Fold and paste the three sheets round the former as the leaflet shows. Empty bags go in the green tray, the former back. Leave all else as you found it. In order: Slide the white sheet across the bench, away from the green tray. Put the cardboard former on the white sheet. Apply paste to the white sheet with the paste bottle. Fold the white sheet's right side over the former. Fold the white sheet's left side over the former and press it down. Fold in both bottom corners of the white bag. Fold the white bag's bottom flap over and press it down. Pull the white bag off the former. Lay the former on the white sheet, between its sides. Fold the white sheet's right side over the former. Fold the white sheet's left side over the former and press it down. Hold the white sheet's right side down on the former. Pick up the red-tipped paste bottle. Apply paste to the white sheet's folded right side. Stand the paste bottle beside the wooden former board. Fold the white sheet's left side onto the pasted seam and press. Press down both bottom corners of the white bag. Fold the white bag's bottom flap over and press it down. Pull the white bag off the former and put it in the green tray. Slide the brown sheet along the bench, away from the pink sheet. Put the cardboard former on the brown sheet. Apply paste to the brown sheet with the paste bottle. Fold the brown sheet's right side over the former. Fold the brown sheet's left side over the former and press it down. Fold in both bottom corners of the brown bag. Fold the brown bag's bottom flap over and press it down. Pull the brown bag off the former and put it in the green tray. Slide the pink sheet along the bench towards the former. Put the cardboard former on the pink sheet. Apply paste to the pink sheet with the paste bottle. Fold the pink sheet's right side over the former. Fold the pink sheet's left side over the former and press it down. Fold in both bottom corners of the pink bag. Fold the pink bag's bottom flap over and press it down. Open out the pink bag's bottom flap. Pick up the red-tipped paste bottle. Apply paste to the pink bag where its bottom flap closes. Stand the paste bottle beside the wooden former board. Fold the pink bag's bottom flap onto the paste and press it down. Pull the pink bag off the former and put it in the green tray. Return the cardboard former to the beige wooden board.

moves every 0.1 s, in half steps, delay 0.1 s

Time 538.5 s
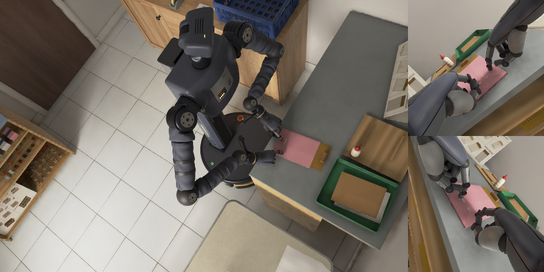C564 R477911380519598503598481512000t533578594i529610622m505540564r490538559l478537554e390838324 L488906412518597483428525565000t533422594i526407626m506460564r490463559l478462554e500861511

Ri499493502 L561496539505518507500i502486496e553440556
Ri499493502 L546498530503514504500i501492497e539452542
Ri499494502 L521498513e517478520
L504500502
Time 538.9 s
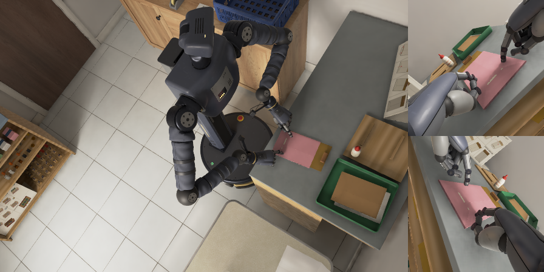C564 R478911380519598503598481512000t533578594i529609622m505540564r490538559l478537554e390838324 L498906419514598484435521573000t533422594i529391622m506460564r490463559l478462554e508852519

L498502499502500501500
hold
hold
L501514498
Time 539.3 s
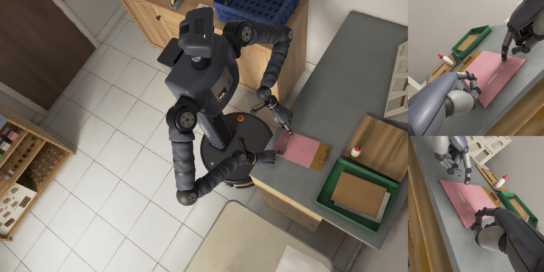C564 R477911380519598503598481512000t533578594i529610622m505540564r490538559l478537554e390838324 L499905420513598485435520573000t533422594i529390621m506460564r490463559l478462554e508852519

Ri500494502 L501528498
L499530502
Ri500494501 L500526504
L501522503
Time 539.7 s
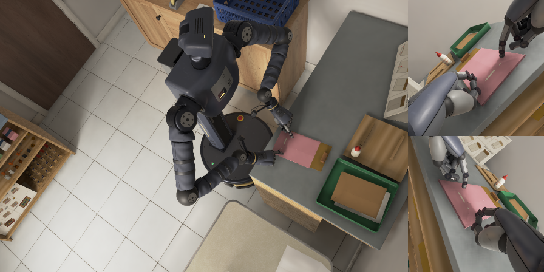C564 R477911380519598503598481512000t533578594i529610622m505540564r490538559l478537554e390838324 L499910420514598485435520573000t533422594i529390621m506460564r490463559l478462554e507853519

L499518502
R496508498i499493502 L498514504i500502501
R492508498i499492503 L496512503i500504502
R487506500i499493503e499496497 L492510503
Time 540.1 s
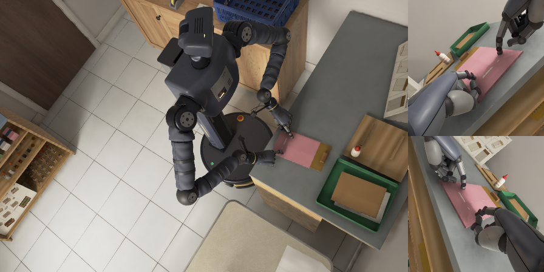C564 R477912380518598502598481511000t533578594i529610621m505540564r490538559l478537554e390838324 L498912420514597483435522573000t533422594i529386620m506460564r490463559l478462554e505853520

R481506502i499492503e496496498 L485510504i500506503
R476506504e488498501 L478508504504502502500
R469506504498502504500i500491503e483498503 L472508506
R466506505i500490503e481498502 L470506507i501509504
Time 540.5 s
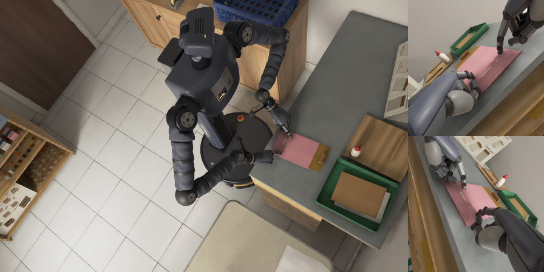C564 R474912380518598502598482511000t533578594i528611621m505540564r490538559l478537554e388837324 L496913421515597483435523573000t533422594i528383619m506460564r490463559l478462554e504854520

R466506505500502504500i501490503e479498501 L468506506505504503500i501511504
R463506506e479498503 L468506506i501512504
R463508506499502502500e479496503 L467508508i501512504
R466508505499502502500i500491503e480498504 L467508508503502504500i501513504
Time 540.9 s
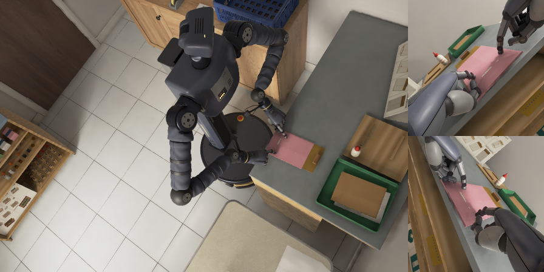C564 R467911382518598502598482510000t533578594i529610621m505540564r490538559l478537554e383837325 L490912421514597483436522574000t533422594i529385619m506460564r490463559l478462554e502856520

R469506504 L470508507i501514504
R474506503 L474508507505504503500i501514504
R479506503500502504500i499491503 L479508505
R484508501 L484510505i500513504
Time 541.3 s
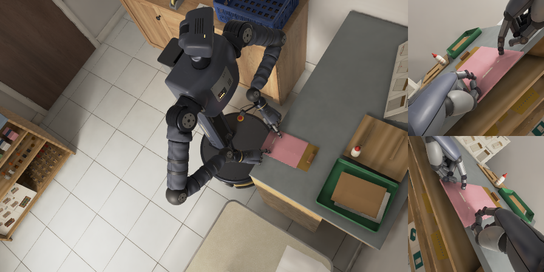C564 R461911383519598502598481509000t533578594i529610621m505540564r490538559l478537554e378836325 L484912422514597482437523574000t533422594i529388620m506460564r490463559l478462554e499858521

R487508500 L487510504i500513504
L491510504
Ri500492503 L496508503
L502502496i500513504
